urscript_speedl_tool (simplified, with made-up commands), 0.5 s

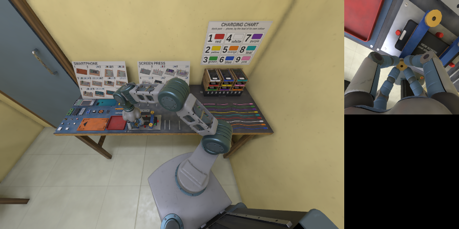R -241 648 425, 0 100 0, 97 0 -25, 19, tips 0 -19 157, 20 0 156, 0 19 157, -18 0 157. Base. Head -27 52. Camera 716, 0 79 62, 100 0 0

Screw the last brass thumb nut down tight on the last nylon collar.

speedl(in_tool([0.003, 0.001, 0.000, 0.00, 0.00, -0.92]), a=5)
rq_move(206)
set_thumb([0.000, -0.026, 0.008])
set_index([0.034, 0.000, 0.012])
set_middle([-0.001, 0.038, 0.015])
set_ring([-0.034, 0.000, 0.012])
set_base([0.000, 0.000, 0.000])
set_head([0.00, 0.00])
